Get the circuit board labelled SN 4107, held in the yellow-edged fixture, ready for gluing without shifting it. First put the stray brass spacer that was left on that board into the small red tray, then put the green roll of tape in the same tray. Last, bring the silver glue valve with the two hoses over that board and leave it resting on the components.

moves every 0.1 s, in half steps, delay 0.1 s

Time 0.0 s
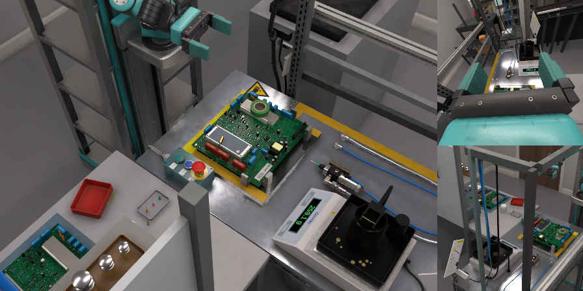C552 R506694481585507448448502415094e455651561

hold
R500506500502498505500
R502516501506498511500
R504528502509496519500
R501538503512494527495
R497546501515496531500
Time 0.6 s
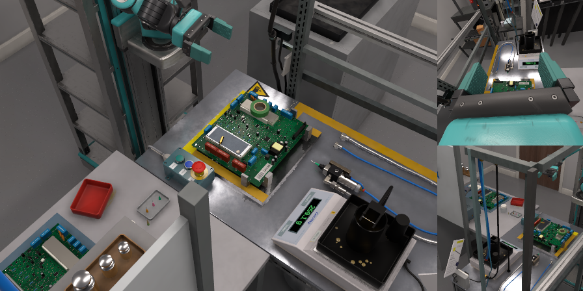C552 R506700482585522452450501413089e456651563

R495552502516498533497
R491558500518498534500
R491564500518498534495
R495578502518498534500
R498594504517494531496
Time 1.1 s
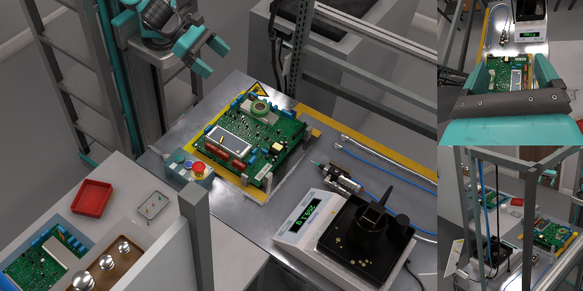C552 R504718482573555460452500412081e456651562

R504608506512492527500
R508610506508490521495
R510610507506488516500
R507612503504490511494
R505610502503492508500
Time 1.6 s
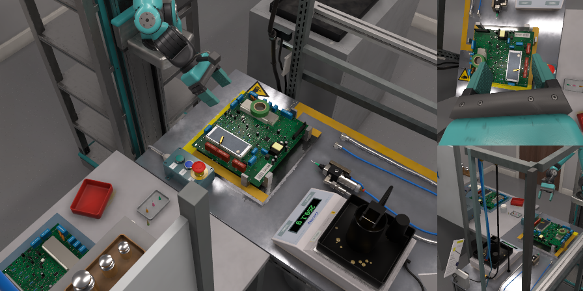C552 R506748483565570472461500408066e459655542

R501610498502492505496
R501606498503494503500
R500596500501494503500
R501578503501494503500
R500558500500496500500
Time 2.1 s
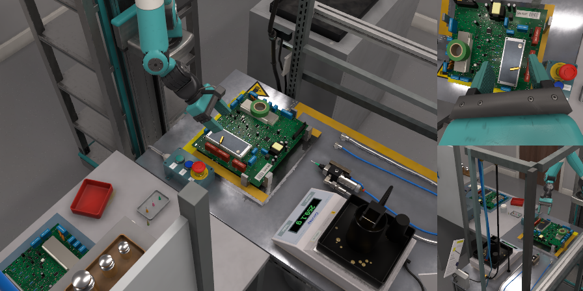C552 R507776483564573478467500406062e461669517

R502532501500498500500
R500510500500500500497
R500500500500500500497
hold
hold
hold
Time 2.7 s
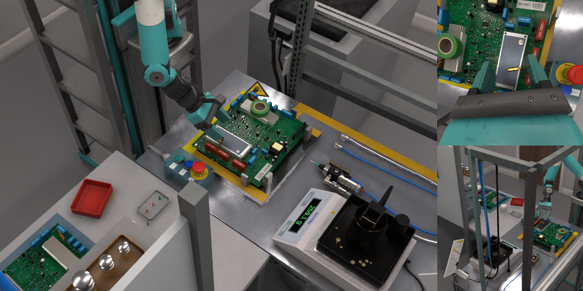C552 R507780483565573478468500405059e461672513

R505516498500500500481
R510534493
R509538495
R504534500
R503530499
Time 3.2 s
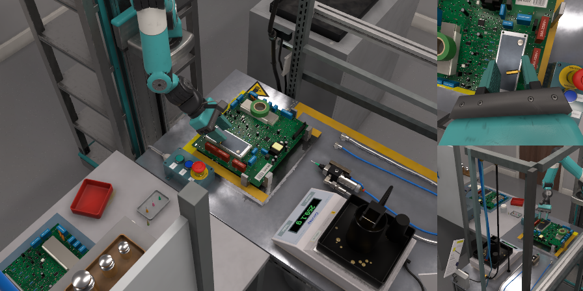C552 R508786482565573478468500405040e463678506

R501524498
R500514500
hold
hold
R500500500500500500481
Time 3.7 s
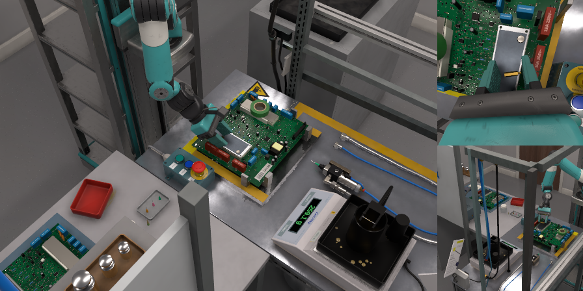C552 R509791482565573478468500405040e463682504

hold
hold
hold
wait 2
R493478497
R484456493500502500500
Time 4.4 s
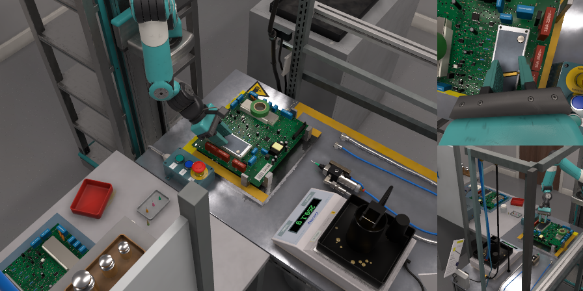C552 R508790482565573479468500405030e462680505

R463442484500504500500
R442442472500508500500
R420456463500512500500
R408476455500514500500
R403490453500516500500
